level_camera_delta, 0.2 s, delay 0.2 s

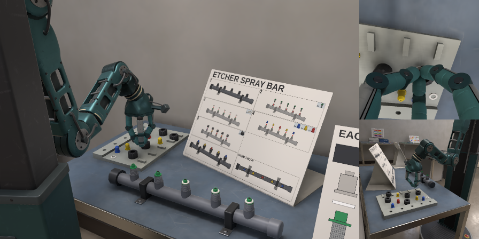R -154 486 1062, -4 100 -3, -80 -5 -60, 3, tips 0 -8 152, 9 5 154, -9 5 154. Base. Camera 556, -2 37 93, 100 6 0

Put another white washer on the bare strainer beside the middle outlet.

R528464401500545498497t500505497i490494494m510494495 B500500500
